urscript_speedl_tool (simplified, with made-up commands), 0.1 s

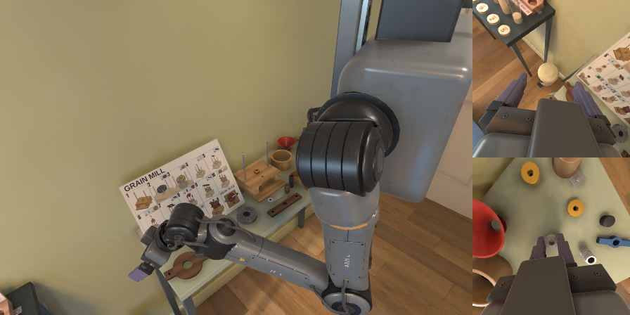R 301 876 1235, -3 98 20, 99 0 17, 26. L -285 622 447, -65 74 16, 24 0 97, 94. Base. Camera 908, -5 59 80, 100 9 0

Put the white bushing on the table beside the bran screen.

right: speedl(in_tool([-0.017, 0.000, 0.029, 0.00, 0.00, 0.00]), a=5)
right: rq_move(211)
left: speedl(in_tool([0.000, 0.000, 0.000, 0.00, 0.00, 0.00]), a=5)
left: rq_move(0)
set_base([0.000, 0.000, 0.00])
